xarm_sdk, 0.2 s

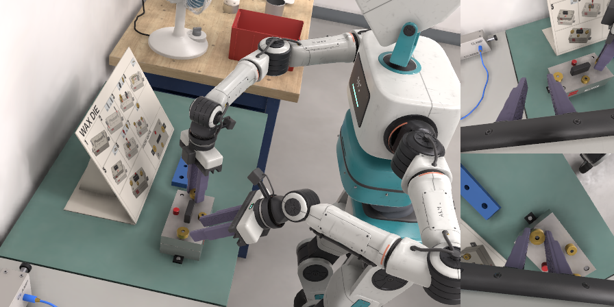R 507 100 77, 0 0 -100, -57 82 0, 29. L 486 314 174, 72 -26 -64, -34 -94 -1, 40. Base. Camera 513 1241 1150, -5 -77 -63, -99 -3 13
right.set_servo_cartesian([507.5, 100.1, 76.6, 180.0, 0.1, -145.5])
right.set_gripper_position(191)
left.set_servo_cartesian([485.8, 314.4, 174.1, -179.5, -49.8, -20.4])
left.set_gripper_position(266)
base.move(0.0, 0.0, 0.0)

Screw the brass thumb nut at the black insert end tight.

right.set_servo_cartesian([507.6, 100.2, 76.6, 180.0, 0.1, -156.5])
right.set_gripper_position(0)
base.move(0.1, 0.0, 0.0)
